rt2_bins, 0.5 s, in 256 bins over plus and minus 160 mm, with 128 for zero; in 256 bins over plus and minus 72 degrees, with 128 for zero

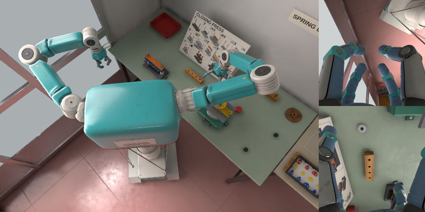R 272 -476 155, 2 17 -98, 8 98 17, 126, tips 0 -71 124, 94 0 110, 0 70 124, -90 0 114. L 360 174 285, 0 0 -100, -34 -94 0, 32, tips 0 23 123, 23 0 123, 0 -22 123, -23 0 123. Base. Camera -363 -153 1258, 40 3 -92, -7 -100 -6

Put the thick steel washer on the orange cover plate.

0 128 124 95 121 127 140 37 128 139 128 128 128 128 128 118 129 126 128 126 128 128 128 128 128 128 192 128 128 128 128 128 128 128 128 128 128 128 128 128 128 128
